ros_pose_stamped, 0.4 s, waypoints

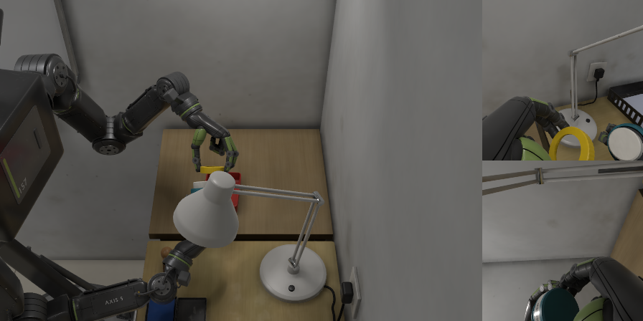R 444 99 230, -22 75 62, 83 48 -28, 50, tips 15 14 124, 24 80 125, 6 79 126, -10 43 56, -22 42 51. L 446 199 239, 12 -66 -74, -99 -10 -7, 52, tips 15 -13 124, 24 -81 125, 6 -79 125, -10 -43 56, -22 -42 51. Base. Camera 709 -766 1281, -14 69 -71, 98 19 0
right_pose: {position: {x: 0.4439, y: 0.0988, z: 0.2300}, orientation: {x: -0.319, y: -0.294, z: -0.396, w: 0.809}}
right_gripper: {position: 0.0505}
right_thumb: {thumb_x: 0.0153, thumb_y: 0.0139, thumb_z: 0.1244}
right_index: {index_x: 0.0238, index_y: 0.0797, index_z: 0.1255}
right_middle: {middle_x: 0.0061, middle_y: 0.0792, middle_z: 0.1255}
right_ring: {ring_x: -0.0097, ring_y: 0.0430, ring_z: 0.0559}
right_little: {little_x: -0.0219, little_y: 0.0415, little_z: 0.0512}
left_pose: {position: {x: 0.4462, y: 0.1985, z: 0.2390}, orientation: {x: 0.683, y: -0.635, z: 0.288, w: 0.218}}
left_gripper: {position: 0.0520}
left_thumb: {thumb_x: 0.0154, thumb_y: -0.0130, thumb_z: 0.1243}
left_index: {index_x: 0.0241, index_y: -0.0809, index_z: 0.1254}
left_middle: {middle_x: 0.0062, middle_y: -0.0791, middle_z: 0.1251}
left_ring: {ring_x: -0.0102, ring_y: -0.0432, ring_z: 0.0559}
left_little: {little_x: -0.0220, little_y: -0.0420, little_z: 0.0509}
base: {forward: 0.0000, left: 0.0000, turn_left: 0.000}

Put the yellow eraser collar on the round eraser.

right_pose: {position: {x: 0.4441, y: 0.0984, z: 0.2300}, orientation: {x: -0.319, y: -0.294, z: -0.396, w: 0.809}}
right_gripper: {position: 0.0357}
right_thumb: {thumb_x: 0.0170, thumb_y: 0.0398, thumb_z: 0.1195}
right_index: {index_x: 0.0218, index_y: 0.0656, index_z: 0.1235}
right_middle: {middle_x: 0.0068, middle_y: 0.0672, middle_z: 0.1224}
right_ring: {ring_x: -0.0098, ring_y: 0.0432, ring_z: 0.0557}
right_little: {little_x: -0.0213, little_y: 0.0408, little_z: 0.0515}
left_pose: {position: {x: 0.4311, y: 0.1472, z: 0.2692}, orientation: {x: 0.731, y: -0.533, z: 0.338, w: 0.261}}
left_gripper: {position: 0.0367}
left_thumb: {thumb_x: 0.0175, thumb_y: -0.0417, thumb_z: 0.1187}
left_index: {index_x: 0.0220, index_y: -0.0666, index_z: 0.1233}
left_middle: {middle_x: 0.0060, middle_y: -0.0658, middle_z: 0.1221}
left_ring: {ring_x: -0.0103, ring_y: -0.0429, ring_z: 0.0559}
left_little: {little_x: -0.0215, little_y: -0.0419, little_z: 0.0510}
base: {forward: -0.0001, left: 0.0000, turn_left: 0.000}
